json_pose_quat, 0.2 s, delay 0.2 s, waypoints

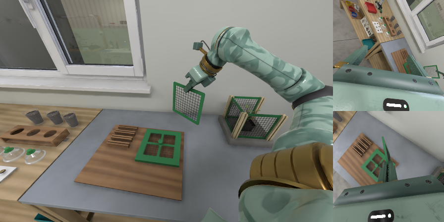R 442 -427 316, 58 -1 -81, 2 -100 2, 3. L 302 364 425, 84 -22 -50, 1 -91 42, 110. Base. Head -42 35. Camera 168 -59 523, 60 -55 -58, -67 -74 0
{"right": {"position": [0.442, -0.427, 0.316], "rotation": [0.006, 0.952, 0.011, 0.307], "gripper": 0.003}, "left": {"position": [0.302, 0.364, 0.425], "rotation": [0.189, 0.858, 0.109, 0.465], "gripper": 0.110}, "base": [0.000, 0.000, 0.000], "head": [-0.740, 0.614]}

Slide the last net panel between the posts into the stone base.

{"right": {"position": [0.382, -0.507, 0.346], "rotation": [0.032, 0.949, -0.079, 0.304], "gripper": 0.000}, "left": {"position": [0.302, 0.364, 0.424]}, "base": [0.000, -0.001, 0.001]}
